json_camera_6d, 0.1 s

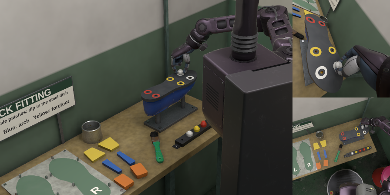R 131 -103 1745, 6 86 51, -99 -1 13, 9, tips 12 24 104, 13 53 105, 6 36 60, -8 34 53, -18 33 48. Base. Camera 959, -5 -86 -50
{"arm": {"position": [0.131, -0.103, 1.745], "rotation": [-0.119, 0.512, -0.850, -0.991, -0.013, 0.131], "gripper": 0.009, "thumb": [0.012, 0.024, 0.104], "index": [0.013, 0.053, 0.105], "middle": [0.006, 0.036, 0.060], "ring": [-0.008, 0.034, 0.053], "little": [-0.018, 0.033, 0.048]}, "base": [0.000, 0.000, 0.000]}

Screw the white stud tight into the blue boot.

{"arm": {"position": [0.132, -0.103, 1.744], "rotation": [-0.441, 0.474, -0.762, -0.896, -0.183, 0.405], "gripper": 0.000, "thumb": [0.014, 0.035, 0.101], "index": [0.015, 0.041, 0.102], "middle": [0.006, 0.036, 0.058], "ring": [-0.008, 0.034, 0.051], "little": [-0.017, 0.033, 0.046]}, "base": [0.000, 0.000, 0.000]}
